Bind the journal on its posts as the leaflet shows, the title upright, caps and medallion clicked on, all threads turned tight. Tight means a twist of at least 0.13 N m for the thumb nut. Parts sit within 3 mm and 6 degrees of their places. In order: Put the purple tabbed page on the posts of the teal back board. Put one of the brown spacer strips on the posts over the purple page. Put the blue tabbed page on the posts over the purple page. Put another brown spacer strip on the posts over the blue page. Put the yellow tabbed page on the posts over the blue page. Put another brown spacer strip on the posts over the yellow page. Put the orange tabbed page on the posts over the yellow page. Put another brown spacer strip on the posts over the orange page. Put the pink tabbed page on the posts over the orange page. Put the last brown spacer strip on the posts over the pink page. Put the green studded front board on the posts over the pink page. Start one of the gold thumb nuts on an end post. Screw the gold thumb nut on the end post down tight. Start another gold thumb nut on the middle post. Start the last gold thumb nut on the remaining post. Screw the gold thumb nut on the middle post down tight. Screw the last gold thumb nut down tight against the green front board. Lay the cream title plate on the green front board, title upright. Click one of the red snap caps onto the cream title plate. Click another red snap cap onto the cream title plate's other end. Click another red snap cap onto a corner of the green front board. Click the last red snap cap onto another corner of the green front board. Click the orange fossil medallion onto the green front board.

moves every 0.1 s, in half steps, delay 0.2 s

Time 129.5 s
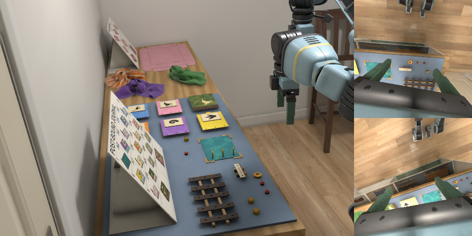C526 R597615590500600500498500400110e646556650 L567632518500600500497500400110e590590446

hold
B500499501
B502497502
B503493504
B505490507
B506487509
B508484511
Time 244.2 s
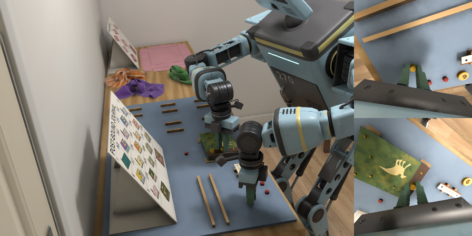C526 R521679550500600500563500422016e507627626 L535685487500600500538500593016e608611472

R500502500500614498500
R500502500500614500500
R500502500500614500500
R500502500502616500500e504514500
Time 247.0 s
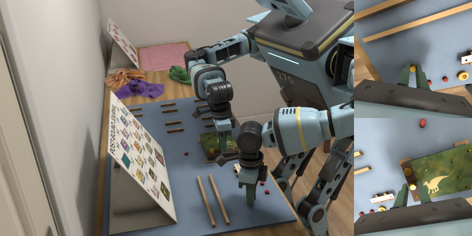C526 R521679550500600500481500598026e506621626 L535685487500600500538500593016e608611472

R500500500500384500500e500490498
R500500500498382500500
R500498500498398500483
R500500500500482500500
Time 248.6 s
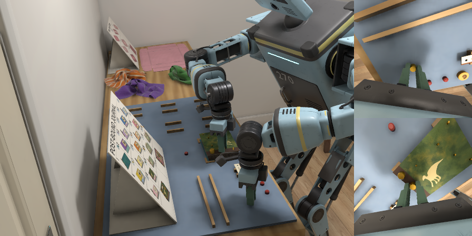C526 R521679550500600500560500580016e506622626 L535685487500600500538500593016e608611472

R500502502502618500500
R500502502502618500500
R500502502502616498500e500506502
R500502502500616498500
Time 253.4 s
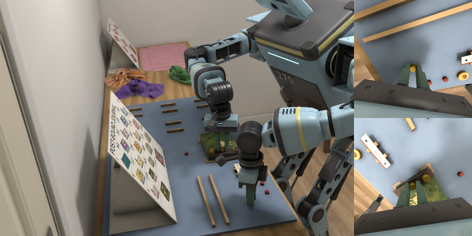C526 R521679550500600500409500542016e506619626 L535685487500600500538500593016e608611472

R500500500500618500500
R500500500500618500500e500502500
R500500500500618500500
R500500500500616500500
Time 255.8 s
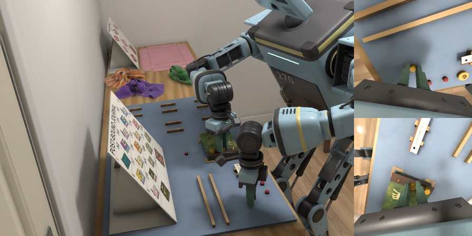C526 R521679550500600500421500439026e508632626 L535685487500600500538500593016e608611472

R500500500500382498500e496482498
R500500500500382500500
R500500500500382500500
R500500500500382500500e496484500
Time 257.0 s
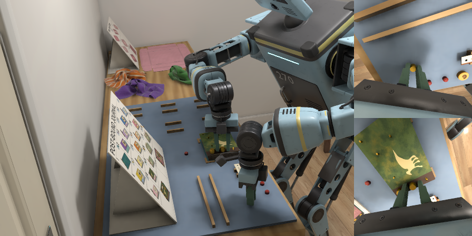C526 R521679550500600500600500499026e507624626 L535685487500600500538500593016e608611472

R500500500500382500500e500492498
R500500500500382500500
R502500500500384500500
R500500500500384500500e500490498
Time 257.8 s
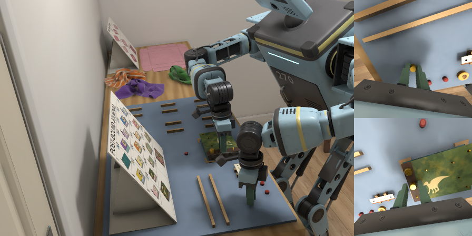C526 R521679550500600500481500598026e506620626 L535685487500600500538500593016e608611472

R500498500500382500500
R500500500500382500500e500494500
R500500500498390500500
R500500500498432500500
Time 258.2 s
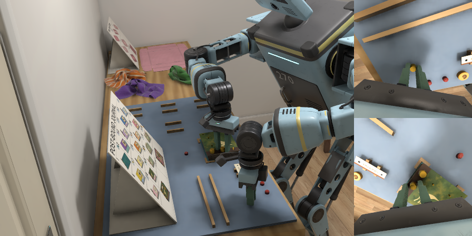C526 R521679550500600501412500547026e506619626 L535685487500600500538500593016e608611472

R500500500500476500500
hold
hold
R500500500500550500483
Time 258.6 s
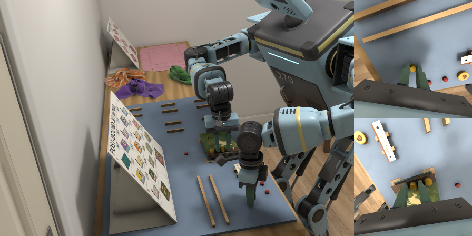C526 R521679550500600500400500496026e506619626 L535685487500600500538500593016e608611472

R500500500500600500500e500500500
R500502500500616500500
R500500500500616500500
R500500500500618500500e500504500
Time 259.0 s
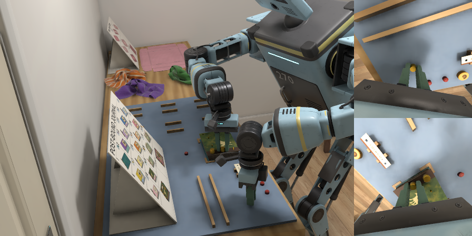C526 R521679550500600500409500542017e506619626 L535685487500600500538500593016e608611472

R500500500500618500500
R500500500500618500500
R500500500500618498500e500506500
R500500500500618498500
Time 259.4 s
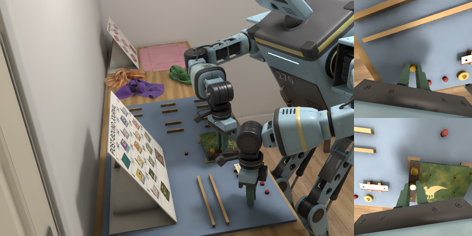C526 R521679550500600500475500597017e506621626 L535685487500600500538500593016e608611472

R500502500502618500500
R500502500502616500500e502504498
R500502500500616500500
R500502500500618500500
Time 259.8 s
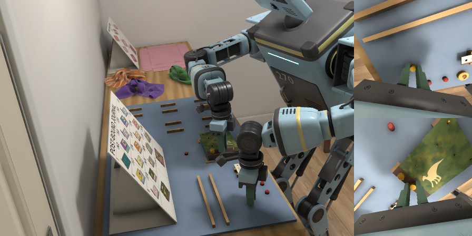C526 R521679550500600500560500580016e506622626 L535685487500600500538500593016e608611472

R500502500500618500500
R500502500500618500500e502506500
R500502500500618498500
R500502500500616498500
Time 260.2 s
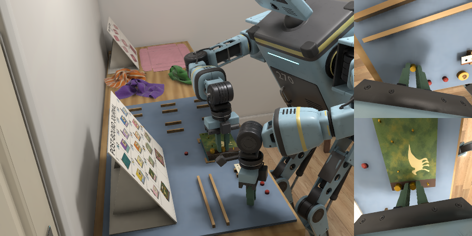C526 R521679550500600500599500515016e507624626 L535685487500600500538500593016e608611472

R500502500500616500500e502512498
R500502500502618500500
R500502500500618500500
R498502500500618500500e502510502
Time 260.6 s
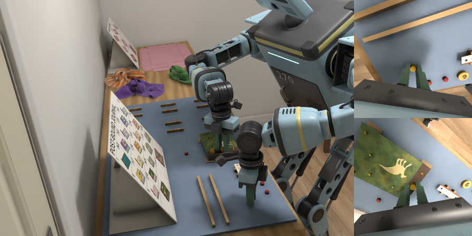C526 R521679550500600500566500425016e507626626 L535685487500600499538500593016e608611472

R500502500500618500500
R500502500500618500500
R500502500500616500500e502514500
R500502500500616500500
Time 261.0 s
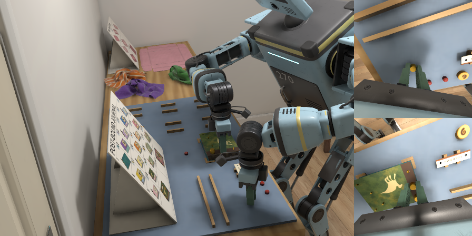C526 R521679550500600500483500401016e508629626 L535685487500600500538500593016e608611472

R500502500500602500510
R500500500500522500500
R500500500500434500500e496486500
R500498500500394500500
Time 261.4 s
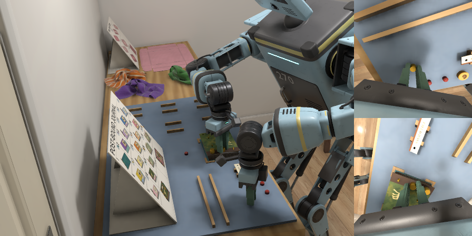C526 R521679550500600500421500439026e508632626 L535685487500600500538500593016e608611472

R500498500500388500500
R500500500500388500500e496484500
R500500500500388500500
R500500500500388500500
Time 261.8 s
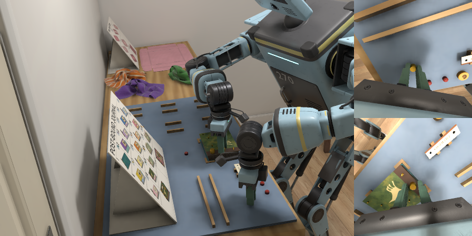C526 R521679550500600501485501401026e507628626 L535685487500600500538500593016e608611472

R500500500500388498500e498486500
R500500500500388498500
R500500500500388500500
R500500500498388500500
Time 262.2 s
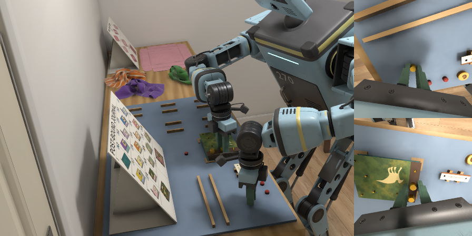C526 R521679550500600500564500424026e507625626 L535685487500600500538500593016e608611472

R500498500498388500500e496484500
R500500500500388500500
R500500500500388500500
R500500500500388500500
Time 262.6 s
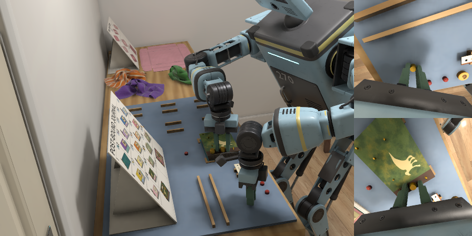C526 R521679550500600500600500498026e506623626 L535685487500600499538500593016e608611472

R500500500500388500500e498486502
R500500500500388500500
R500500500498388500500
R500500500498388500500
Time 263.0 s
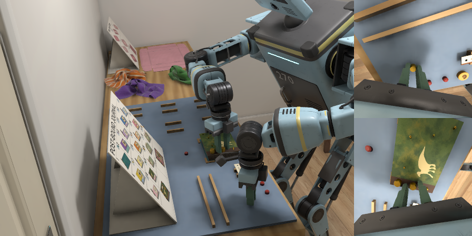C526 R521679550500600501568499574026e506621626 L535685487500600500538500593016e608611472

R500500500500388500500e500490498
R500500500500388502500
R500500500498388500500
R500500500500388500500
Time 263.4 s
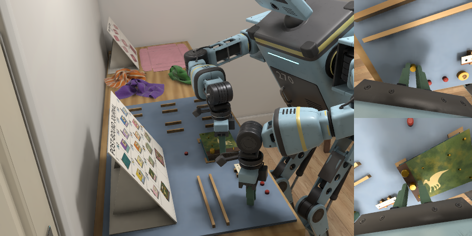C526 R521679550500600501500499600026e506621626 L535685487500600500538500593016e608611472

R500500500500404500483e500492498
R500500500500482500500
R500500500500566500500
R500500500500604500500
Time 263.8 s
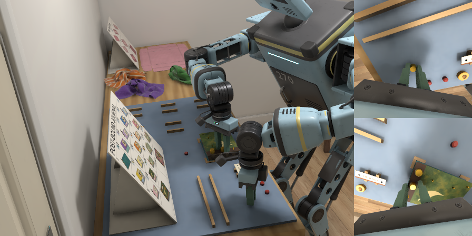C526 R521679550500600501427500568016e506619626 L535685487500600500538500593016e608611472

R500500500500612500500e500502500
R500500500500612500500
R500500500500612500500
R500500500500612500500e500504502
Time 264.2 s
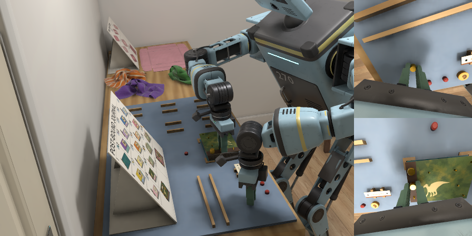C526 R521679550500600500495500600016e506621626 L535685487500600500538500593016e608611472

R500500500500614500500
R500500500500612500500
R500500500502612500500
R500500500502612500500e502506500
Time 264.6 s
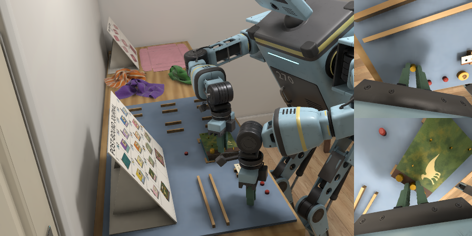C526 R521679550500600500572500570016e506622626 L535685487500600500538500593016e608611472

R500500500500612500500
R500500500500612500500
R500500500500612500500e500506502
R500500500500612500500
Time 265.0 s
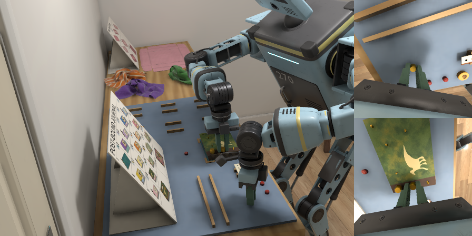C526 R521679550500600500600500503016e507624626 L535685487500600500538500593016e608611472

R500500500500612500500
R500500500500612500500e502510500
R500500500500608500500
R500500500500582500500
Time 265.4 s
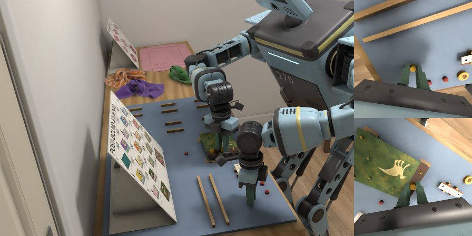C526 R521679550500600500560500420016e507626626 L535685487500600500538500593016e608611472

R500500500500482500500
hold
hold
hold
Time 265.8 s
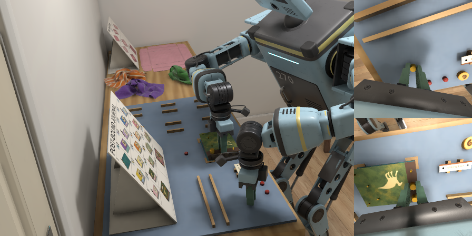C526 R521679550500600500540501408016e507627626 L535685487500600500538500593016e608611472

hold
R500500500500518500500
R500500500500536500500
R500500500500540500500e500498500
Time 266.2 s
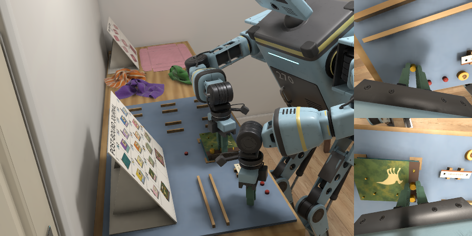C526 R521679550500600500536501407016e507628626 L535685487500600500538500593016e608611472

R500500500500532500500
R500500500500518500500
hold
hold
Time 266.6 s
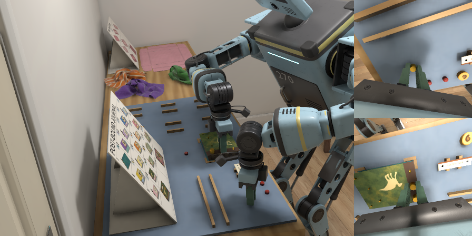C526 R521679550500600501515501401016e507627626 L535685487500600500538500593016e608611472

R500500500500518500500
R500500500500532500500
R500500500500534500500
R500500500500528500500
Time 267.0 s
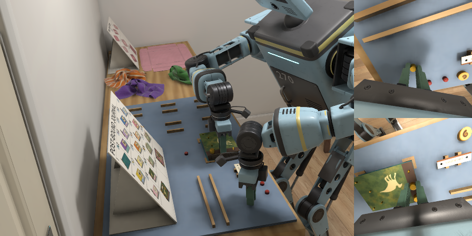C526 R521679550500600501503501400016e508628626 L535685487500600500538500593016e608611472

R500500500500516500500
hold
hold
R500500500500502500510 L500492500
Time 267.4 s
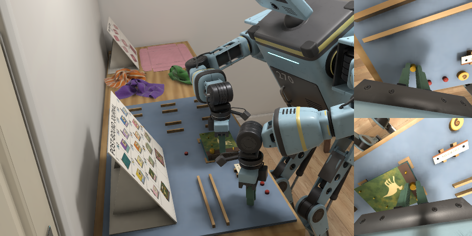C526 R521679550500600501491501400016e508629626 L535685487500600500538500593016e608611472

L500484502500496500500
R500494500 L499470510500472500500
R500486502 L498462520500448500500
R499472510 L497458538500436500500
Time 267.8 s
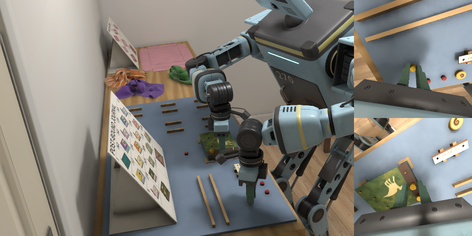C526 R521679550500600501490501401026e508629626 L535683488500600500534500594016e608610471

R494462523 L495458557500434500500
R487458541 L495468577500434500500
R483462560500500500503e471480555 L494480593502434500500e465482515
R477472582e466484577 L492490599502434500500
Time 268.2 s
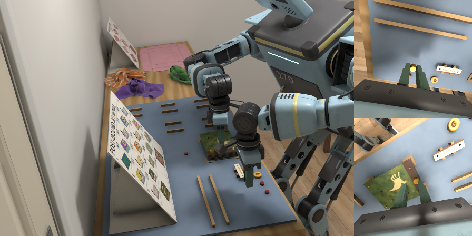C526 R520672555500600500490500401026e505626630 L534673500500600500481500598016e605606473

R472480599 L492496599500434500500
R471490603 L492500599500434502500
R471498605 L492502599500434502500
R471500605 L492500597502434500500
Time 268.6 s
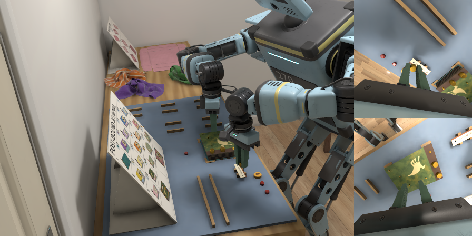C526 R515667572500600500490500401029e500624644 L533672519500600500441500581016e598604476

R471498605 L492500595502434500500e441492539
R471498605e503492610 L494500589500434500500
R473500603e511492607 L495498577500434500500
R474498593e517492599 L495498561502434502500
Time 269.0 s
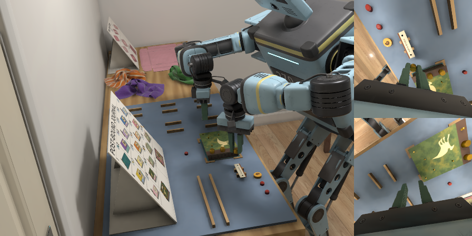C526 R508666598500600500490500401029e497624674 L531672542500600500407500537016e582602486

R479500580 L496500547502436502500
R481498564 L497500530500446500500
R486500549 L499500516500462500500
R491500531500500500500 L501500506502480500500
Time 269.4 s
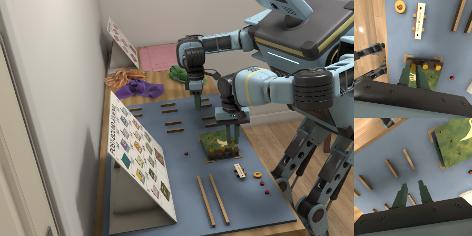C526 R503666616500600500490500401029e502623693 L531672553499600500400499492016e576602492

R495500516
hold
R500500502
hold
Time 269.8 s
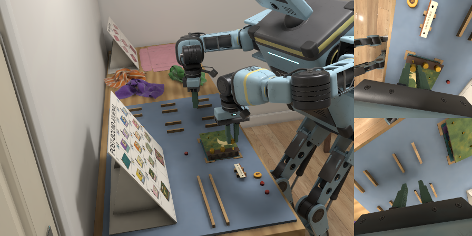C526 R502666621500600500490500401029e503623697 L531672554500600501401500483016e576602492

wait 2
L502506496
L501512494
L501514494
L502514496498500500500
L502512498
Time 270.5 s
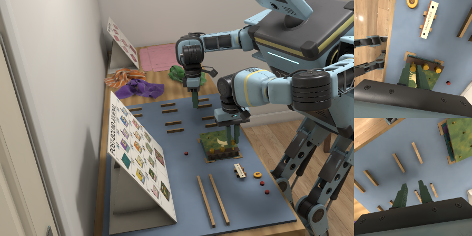C526 R502666621500600500490500401029e503623697 L531673553500600501401500483016e576603491

L502510500
L500508500
L500508500
L500508500
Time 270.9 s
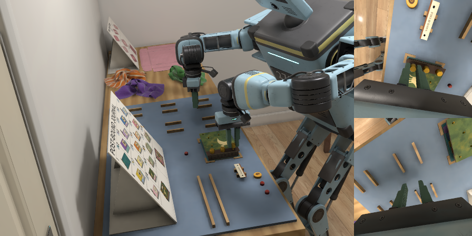C526 R502666621500600500490500401029e503622697 L531676552500600500401500483016e576604491

L500508500
hold
L500502500
hold
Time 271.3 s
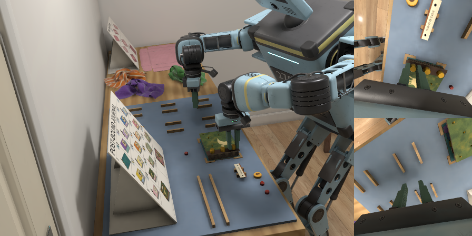C526 R502666621500600500490500401029e503622697 L531677553500600500401500483016e575605491

hold
L500502498500548500500
L500502498500596500500
L500502498500614500500e500500500
L500502498498616500500
L500502500498616500500
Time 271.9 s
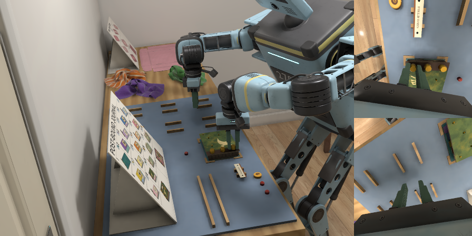C526 R502666621500600500490500401029e503623697 L531677553500600500404500528016e576605491

L498502500500616500500e500500500
L498502500500616500500
L498502500498616500500
L498502500498616500500e500498500
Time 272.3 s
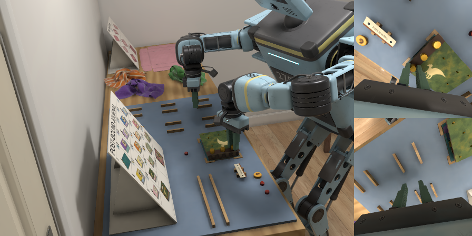C526 R502666621500600500490500401029e503623697 L531677553500600500451499587016e576605491

L498502500500616500500
L498502500500616500500
L498502500500614500500
L500502500498614500500e498498502
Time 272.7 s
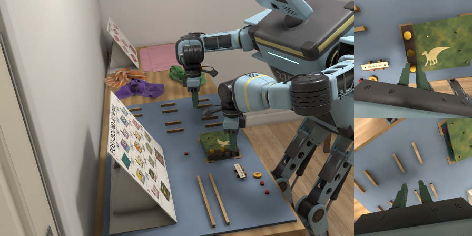C526 R502666621500600500490500401029e503623697 L531677552500600500545500589016e576606491

L500502502498616500500
L500502502500616500500
L500502502500616500500e500500500
L500502502500616498500
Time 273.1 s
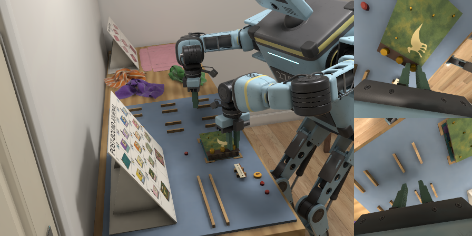C526 R502666621500600500490500401029e503623697 L531677552499600500597501523016e576606491

L500502502500616498500
L500502502500616500500
L500502500500614500500e500500500
L502502500498614500500
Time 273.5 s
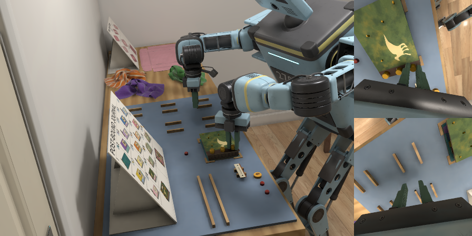C526 R502666621500600500490500401029e503623697 L531678552499600500580501440016e576606491

L502502500498610500500
L502502500500584498500
L502502500500554498500e498498502
L502502500498540500500
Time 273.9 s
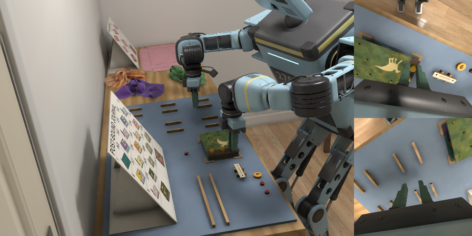C526 R502666621500600500490500401029e503623697 L531678552499600500510500400016e576607491

L502502500498538500500
L502502500500538498500
L500502500500544498500
L500502500500570498500
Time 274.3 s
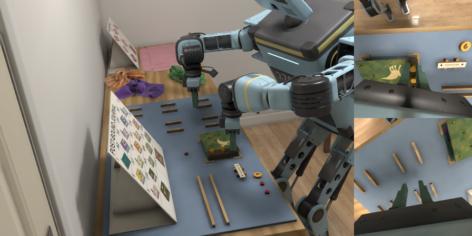C526 R502666621500600500490500401029e503623697 L531678553499600500478500402016e576606491

L500502500498582500510e500496500
L500502500500514500500
L500500500500430500500
L500500500500390500500e500496500
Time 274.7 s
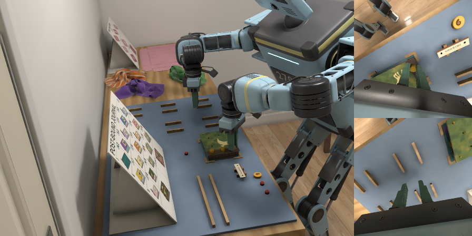C526 R502666621500600500490500401029e503623697 L531678553499600500437500422024e576606491

L500500500500384500500
L500500500502384500500
L500500500502382500500e502500498
L500500500500382500500
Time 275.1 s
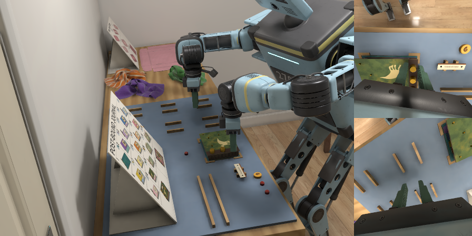C526 R502666621500600500490500401029e503623697 L531678553500600500512500401026e576606491

L500498500500382500500
L500500500500384502500e500496500
L500500500500384502500
L500500500502382500500
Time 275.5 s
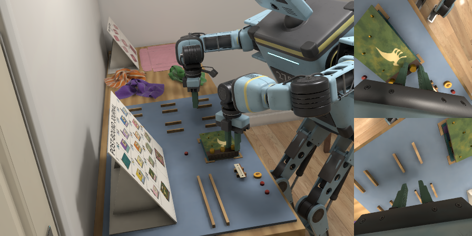C526 R502666621500600500490500401029e503623697 L531678552500600500585500447026e576606491

L500500500502382500500e502500498
L500500500500382500500
L500498500500382500500
L500500500500384502500e500494502
